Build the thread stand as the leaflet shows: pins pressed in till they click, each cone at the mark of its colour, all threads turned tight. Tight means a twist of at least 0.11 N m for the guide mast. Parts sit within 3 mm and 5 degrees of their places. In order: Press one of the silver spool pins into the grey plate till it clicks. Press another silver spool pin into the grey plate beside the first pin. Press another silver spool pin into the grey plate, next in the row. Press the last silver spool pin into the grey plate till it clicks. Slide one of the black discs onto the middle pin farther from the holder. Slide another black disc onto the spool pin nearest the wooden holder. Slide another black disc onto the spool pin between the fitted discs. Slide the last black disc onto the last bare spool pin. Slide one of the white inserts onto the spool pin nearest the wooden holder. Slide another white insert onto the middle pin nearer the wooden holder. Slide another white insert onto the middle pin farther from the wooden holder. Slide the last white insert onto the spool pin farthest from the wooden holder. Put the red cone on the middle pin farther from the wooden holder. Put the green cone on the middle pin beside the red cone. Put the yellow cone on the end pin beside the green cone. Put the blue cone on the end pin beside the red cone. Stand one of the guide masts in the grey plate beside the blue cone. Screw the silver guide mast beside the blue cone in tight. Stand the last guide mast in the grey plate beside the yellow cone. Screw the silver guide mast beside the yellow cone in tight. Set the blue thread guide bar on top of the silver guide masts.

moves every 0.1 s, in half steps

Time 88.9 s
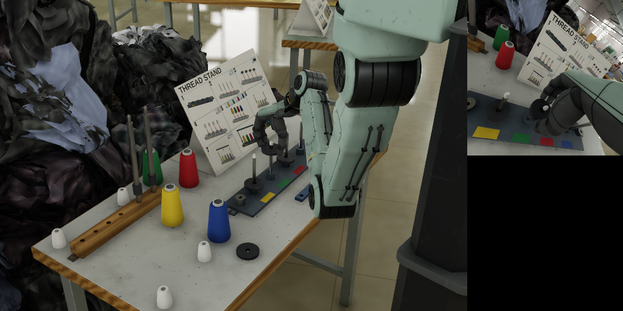C531 R530708603499600501439498579052t520517649i531588650m508588650r487550571e558682502

R501576498
R501566498
R500550500
R500532500
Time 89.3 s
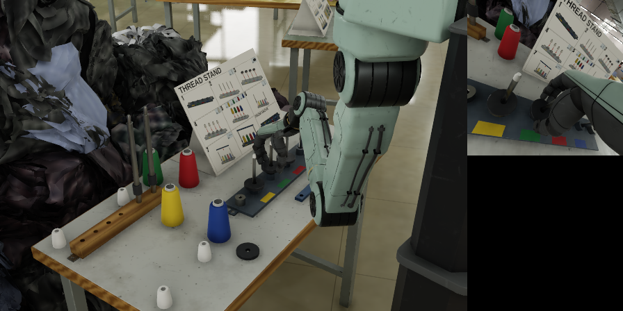C531 R531722603499600501439498579052t519517649i531588650m508588650r487550571e558684498

R500516500
R500506500
R500502500
Rt501506500
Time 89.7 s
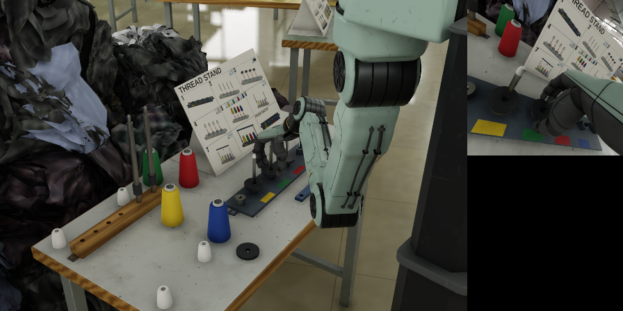C531 R531725603499600502439498579052t519517649i531588650m508588650r487550571e558684497

hold
Rt501505500m500497500
R500498500t500502500i500499500m500499500
R500496500t499500500i500501500m500501500
